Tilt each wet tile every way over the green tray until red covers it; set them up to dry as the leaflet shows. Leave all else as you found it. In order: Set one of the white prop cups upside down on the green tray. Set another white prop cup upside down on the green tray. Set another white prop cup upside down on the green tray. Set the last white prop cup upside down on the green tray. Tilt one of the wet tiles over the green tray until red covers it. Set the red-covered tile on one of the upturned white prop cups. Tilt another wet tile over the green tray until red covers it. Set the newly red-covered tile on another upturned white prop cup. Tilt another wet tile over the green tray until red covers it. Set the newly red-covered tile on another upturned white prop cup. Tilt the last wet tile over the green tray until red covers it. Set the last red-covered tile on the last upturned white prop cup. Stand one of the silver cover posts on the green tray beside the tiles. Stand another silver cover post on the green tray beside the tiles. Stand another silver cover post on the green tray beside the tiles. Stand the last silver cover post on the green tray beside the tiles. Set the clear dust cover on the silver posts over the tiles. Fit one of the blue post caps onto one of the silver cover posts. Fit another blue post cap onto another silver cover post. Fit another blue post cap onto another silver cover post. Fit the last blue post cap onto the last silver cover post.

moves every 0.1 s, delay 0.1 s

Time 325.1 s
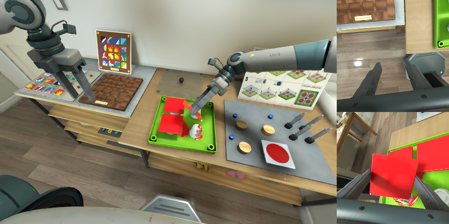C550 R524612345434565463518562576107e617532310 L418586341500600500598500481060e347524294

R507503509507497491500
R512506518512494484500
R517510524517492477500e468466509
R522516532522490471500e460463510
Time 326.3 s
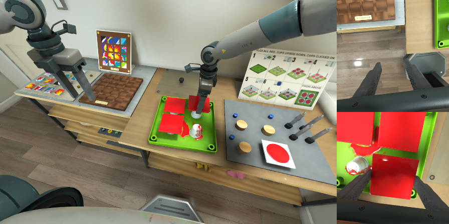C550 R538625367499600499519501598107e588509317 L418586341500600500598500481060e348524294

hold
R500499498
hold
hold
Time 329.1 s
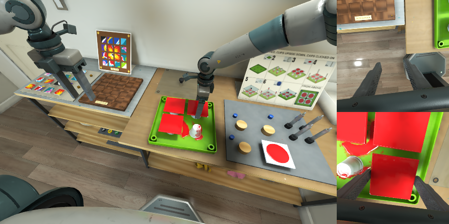C550 R538634367500600500518500598112e586514319 L418586341500600500598500481060e347524294

R508472493
R522475483500501500500e526485484
R539483470e546490477
R553492459e566503471
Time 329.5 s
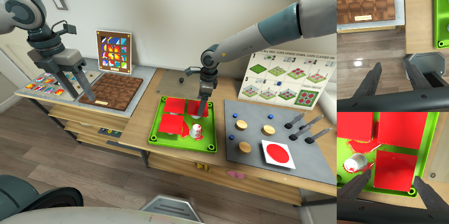C550 R541626365500600500519500598112e590508316 L418586341500600500598500481060e348524294

R560497453500501500504e579516465
R563500451500502500500e584526459
R563501451e582533454
R563501451499502500500e577535448
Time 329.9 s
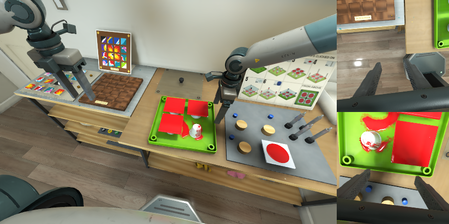C550 R560624350500600501520499598116e615511304 L418586341500600500598500481060e347524294

R563501451e573539441
R564501451499502500500e567541435
R564501451e559537430
R563502451e551536426
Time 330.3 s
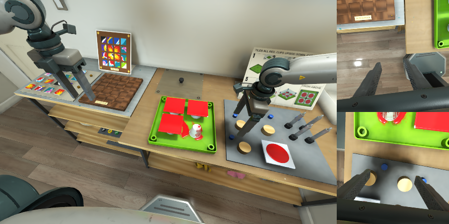C550 R581624334500600500522500598116e641524283 L418586341500600500598500481060e347524294

R563502451500502499500
R561502452
R558502454e528531423
R547506463499501500500e518529440
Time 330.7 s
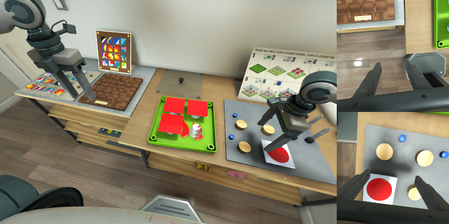C550 R603625317500600501524499597116e657535255 L418586341500600500598500481060e347524295

R533512473
R519512485499501499500
hold
R502502498
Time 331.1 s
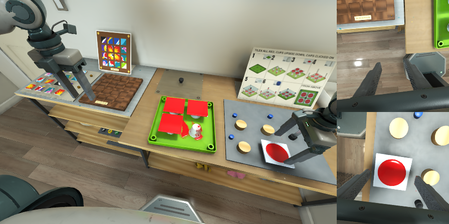C550 R616628307500600500525500597116e662544238 L418586342500600500598500481060e347524295

hold
hold
hold
hold
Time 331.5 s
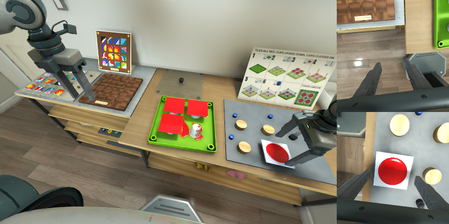C550 R617629306500600500525500597116e662544237 L418586341500600500598500481060e347524295

hold
hold
R499499499
hold
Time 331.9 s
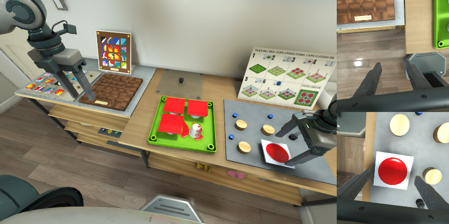C550 R617629306501600500525500597116e662544237 L418586341500600500598500481060e347524295

hold
hold
R499507499
R499516499501500501500
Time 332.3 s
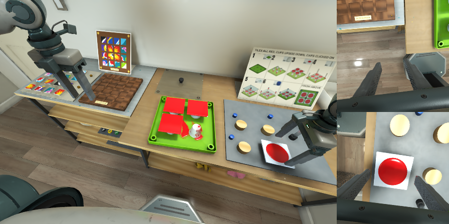C550 R616629306501600500525500597116e662544237 L418586341500600500598500481060e347524295

R499523499
R499525499
R499522499
R500516499
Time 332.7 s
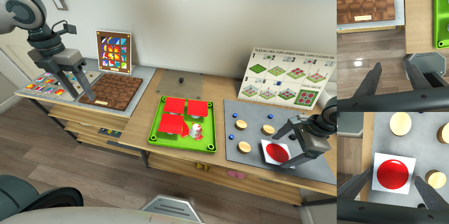C550 R616636306500600500525500597116e662546238 L418586341500600500598500481060e347524295

R500509500
hold
hold
hold
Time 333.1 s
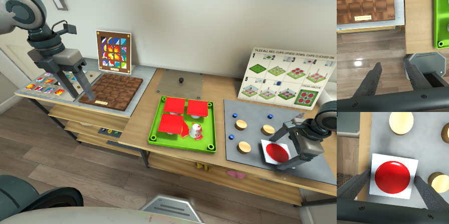C550 R616640306500600500525500597116e662547239 L418586341500600500598500481060e347524295

R499499499500500500483
hold
hold
R500499499
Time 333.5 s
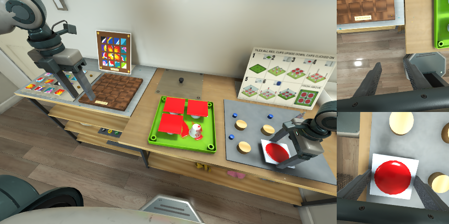C550 R616641306500600500525500597107e662547239 L418586341500600500598500481060e347524295

R500497499
R500489499
R497479500500500500490
R484470505500498500500e497487512
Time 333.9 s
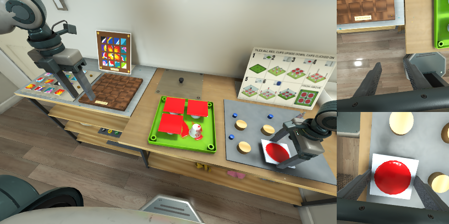C550 R616640306500600500525500597107e662547239 L418586341500600500598500481060e347524295

R468466511500497500500e493480529
R449468518500495500500e486474551
R434474523500493500500
R425479526500492500500
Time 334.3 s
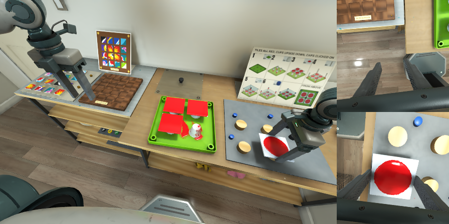C550 R607629310500600500522500597107e660541247 L418586342500600500598500481060e347524295

R421481526500492500500e462475582
R421481526500492500500e455475580
R421481526500492501500e449477576
R421481526500492501500e444480571
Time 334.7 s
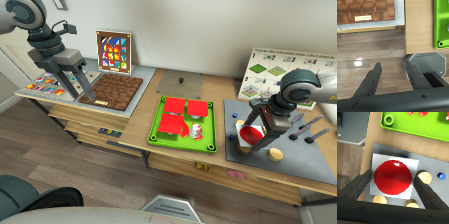C550 R581623319501600500513500599107e649532274 L418586341500600500598500481060e347524295

R421481526500492501500e440482566
R421481526501492501500e436484560
R422481526501492501500e434486554
R424482525501492501500e432488548
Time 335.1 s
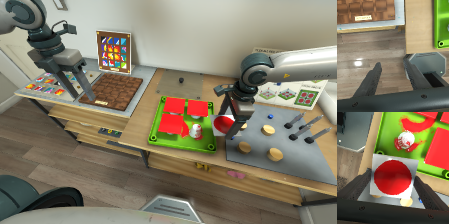C550 R554616329501600500504500600107e629525298 L418586341500600500598500481060e347524295

R429484524500493501500
R444494519500494501500
R461503513
R479506507501498501500
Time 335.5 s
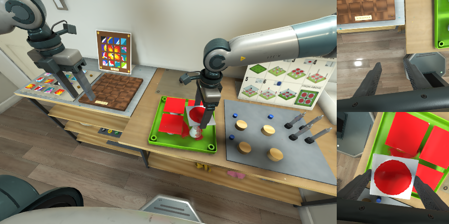C550 R530612338501600499495501600107e608522313 L418586341500600500598500481060e348524294

hold
hold
hold
hold
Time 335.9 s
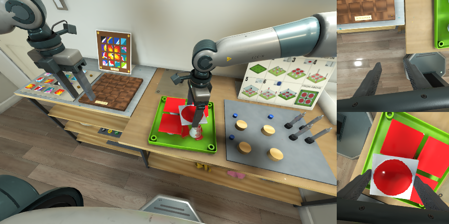C550 R524613340500600500493500600107e603523316 L418586341500600500598500481060e347524294

hold
hold
hold
R502499498
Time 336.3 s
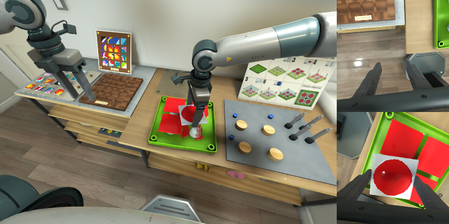C550 R524613340500600500493500600107e603523316 L418586341500600500598500481060e347524294

hold
R502499498
hold
hold
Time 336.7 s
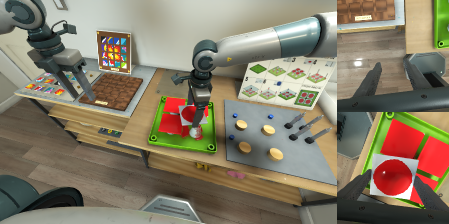C550 R524613340500600500493500600107e603523316 L418586341500600500598500481060e347524294

hold
R500498498492503506500
R500498497483506513500
R500499497475509520500
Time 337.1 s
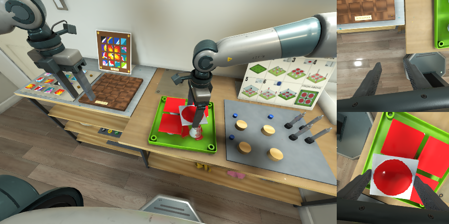C550 R524613340499600498494502600107e604524316 L418586341500600500598500481060e348524294

R500499497472511524500
R498498497471512527500
R497496498472512528500
R498496498474511527500
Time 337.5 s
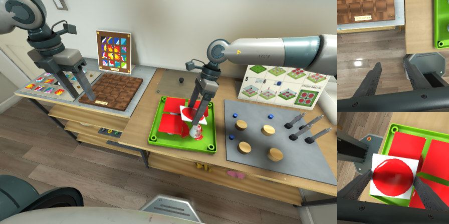C550 R524613339471591469501533595107e614539313 L418586341500600500598500481060e347524294

R498496498479508526500
R499498498494496525500
R500499499511483525500
R500499499526473526500
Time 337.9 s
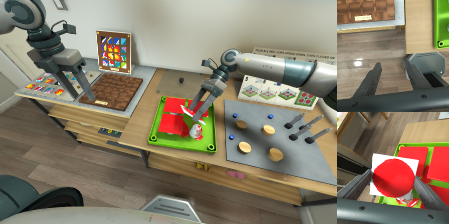C550 R523612338443567453493554584107e620557310 L418586341500600500598500481060e347524294

R500499499534467527500
R501499498538465528500
R501499499539464529500
R501499499539464529500
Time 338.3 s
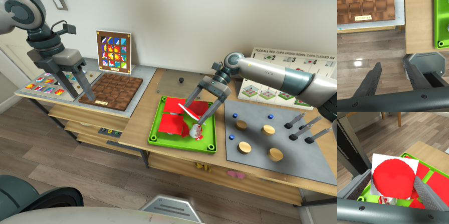C550 R523612339439565454451514586107e623566307 L418586341500600500598500481060e347524294

R500499499539464528500
R500499499539464527500
R500499499539464527500
R501499499538466525500
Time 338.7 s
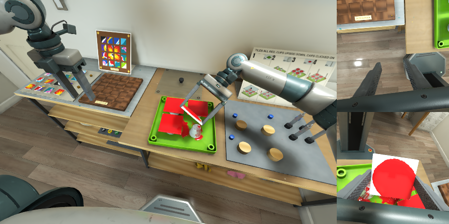C550 R523612339436565458424459551107e623574305 L418586341500600500598500481060e347524294

R501499499534470522500
R501499499523480515500
hold
hold
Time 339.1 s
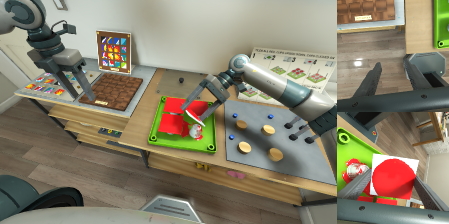C550 R523613339435565461430429500107e624580303 L418586341500600500598500481060e347524294

hold
hold
hold
hold
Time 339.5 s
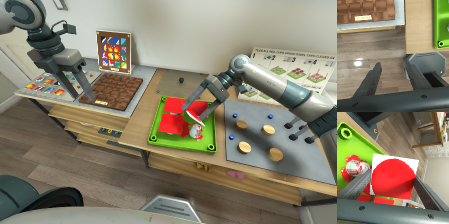C550 R523613339434564461431427496107e624580302 L418586341500600500598500481060e347524294

R501498499502498501500
R501498499513489507500
R500499499525478515500
R500499499535469521500
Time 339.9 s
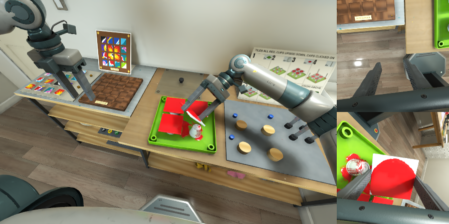C550 R523612339434565461433426490107e624581302 L418586341500600500598500481060e347524294

R500499499541464524500
R501499499545462525500
R501499499546461525500
R501499499544463523500
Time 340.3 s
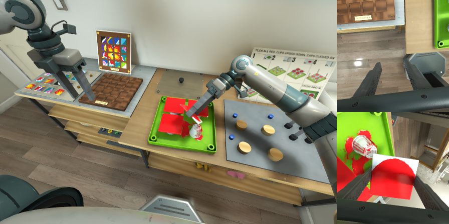C550 R523612339432565465468431435107e623587300 L418586341500600500598500481060e347524294

R500499499539467520500e497513496
R500499499526478513500
hold
R501499499504496502500
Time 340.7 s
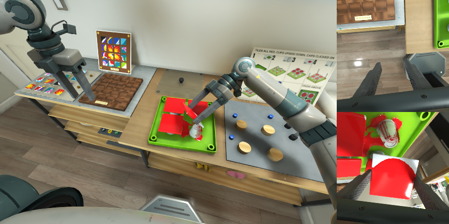C550 R522613339431564468513467406107e622592298 L418586341500600500598500481060e347524294

hold
hold
hold
hold
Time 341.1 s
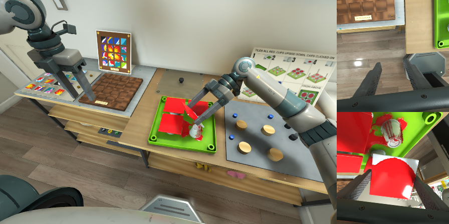C550 R523613339431564468517471406107e622592298 L418586341500600500598500481060e347524294

R501498498501500500500
hold
hold
R500499499
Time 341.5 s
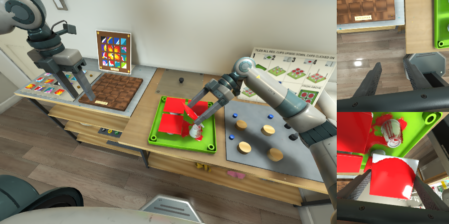C550 R523612339431565468517471406107e623592298 L418586341500600500598500481060e347524294

hold
hold
R501499499
hold
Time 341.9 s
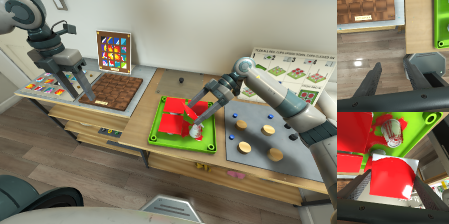C550 R522612339431565468517472406107e622592298 L418586341500600500598500481060e347524294

hold
hold
hold
R501499499508493504500
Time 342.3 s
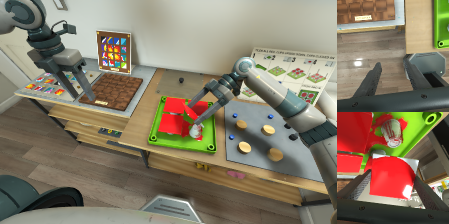C550 R522612339431565468517472406107e622592298 L418586341500600500598500481060e347524294

R501499499519484510500
R500499499531474515500
R500499499538469517500
R500499499542466518500
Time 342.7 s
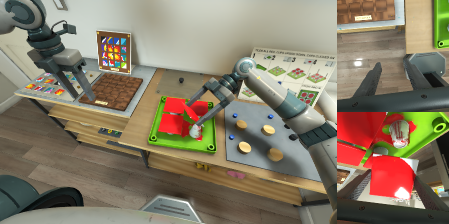C550 R523612339430564469533491406107e622594297 L418586341500600500598500481060e347524294

R501499499543465518500
R501499499541466517500
R501499499538469515500
R501499499528477511500
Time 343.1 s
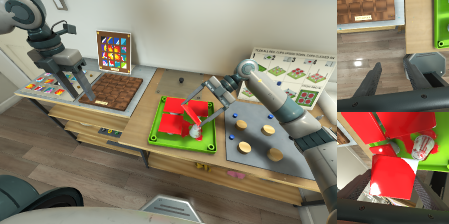C550 R522612339428564473563543436107e621600296 L418586341500600500598500481060e347524294

R501499499516487506500
hold
hold
R500498499
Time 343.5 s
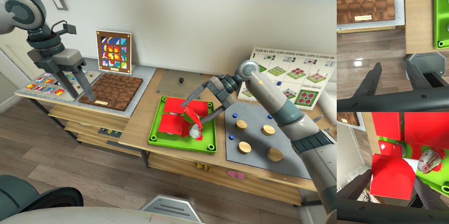C550 R523613339428564474569562463107e620602295 L418586341500600500598500481060e347524294

hold
hold
hold
hold
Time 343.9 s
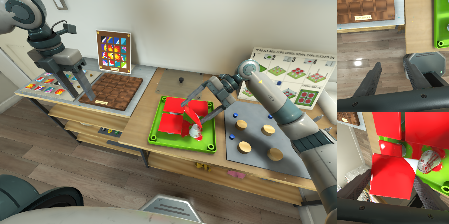C550 R522612339428565474569562463107e620602295 L418586341500600500598500481060e347524294

R501499499501500500500
hold
hold
hold
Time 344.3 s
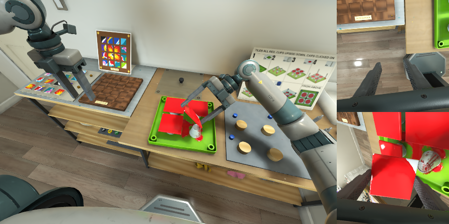C550 R522612339428565475569562463107e620602295 L418586341500600500598500481060e347524294

hold
hold
hold
hold
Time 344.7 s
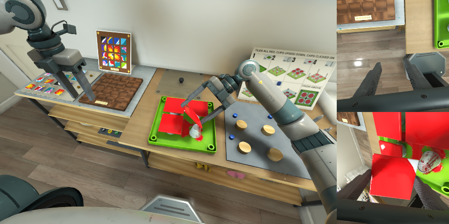C550 R522612339428565475569562464107e620602295 L418586341500600500598500481060e347524294

hold
hold
hold
hold
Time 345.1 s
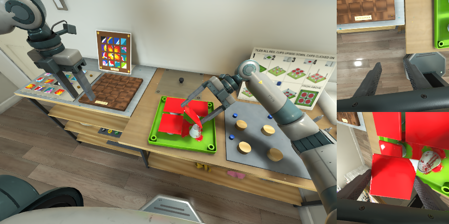C550 R522612339428565475569562463107e620602295 L418586341500600500598500481060e347524294

hold
hold
hold
hold
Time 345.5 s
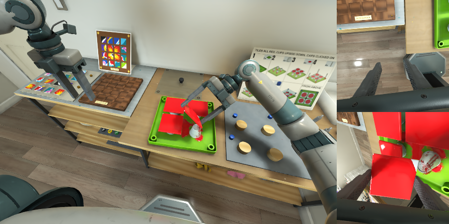C550 R522612339428565475569562463107e620602295 L418586341500600500598500481060e347524294

hold
hold
hold
hold
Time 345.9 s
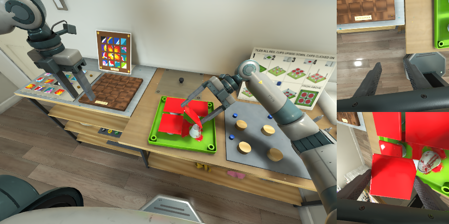C550 R522612339428565475569562463107e620602295 L418586341500600500598500481060e347524294

hold
hold
hold
hold
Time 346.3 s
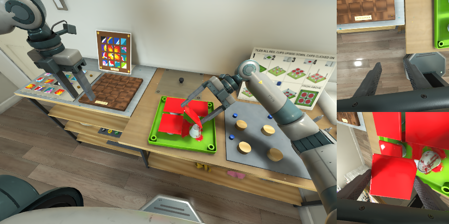C550 R522612339428565475569562463107e620602295 L418586341500600500598500481060e347524294

hold
hold
hold
hold
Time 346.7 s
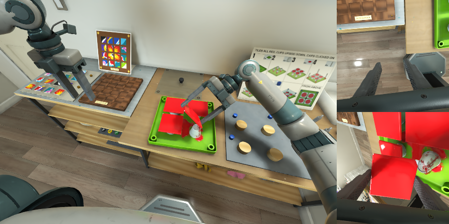C550 R522612339428565475569562463107e620602295 L418586341500600500598500481060e347524294

hold
hold
R501499498
R504502496503499494500
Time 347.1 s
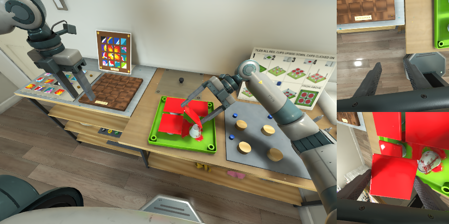C550 R522612339428565475569562463107e620602295 L418586341500600500598500481060e347524294

R508507494506498485500
R514514493512497472500
R518520493516496462500
R520524494519496456500
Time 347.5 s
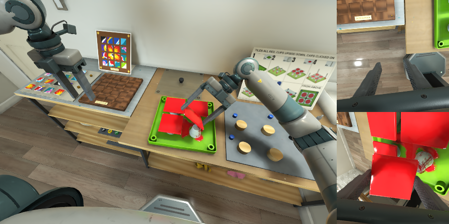C550 R524615338440577478579553468107e620597298 L418586341500600500598500481060e347524294

R520523496519496456500
R517519498516497463500e476465531
R513513499511497473500e480467525
R508506499506498484500e490476515
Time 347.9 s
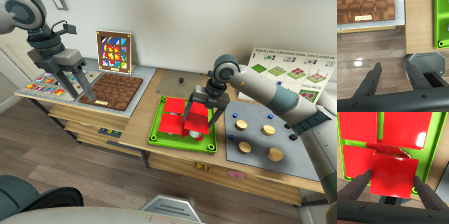C550 R531623336486599495597512480107e614584309 L418586341500600500598500481060e347524294

R505502499503499493500
hold
hold
hold
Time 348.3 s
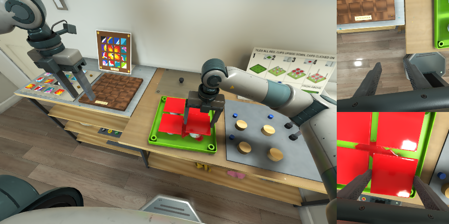C550 R533625336500600500598500482107e611578312 L418586341500600500598500481060e347524294

hold
hold
hold
hold
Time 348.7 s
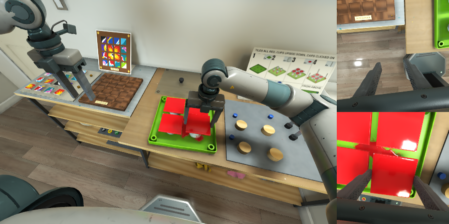C550 R533625336500600500598500482107e611578312 L418586341500600500598500481060e347524294

hold
hold
R500506500e502496500
R500513500e504492500
